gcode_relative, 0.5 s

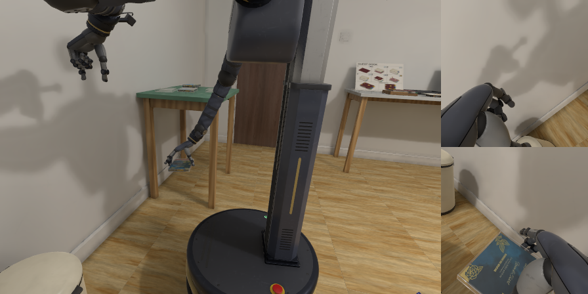R 386 -344 444, -3 25 -97, 98 21 3, 96, tips 18 -19 120, 24 129 112, 4 108 125, -12 104 123, -37 121 88. L 540 69 912, 0 0 -100, -98 21 0, 44, tips 15 -6 125, 15 -87 125, 6 -44 74, -10 -40 66, -21 -39 60. Base. Camera 81 753 956, 8 -94 -34, -99 -10 4

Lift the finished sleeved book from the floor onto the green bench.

T1 G91 G1 X1.3 Y3.2 Z17.6
T2 G91 G1 X-0.1 Y3.6 Z0.7 A0.0 B0.0 C0.5 S43.7
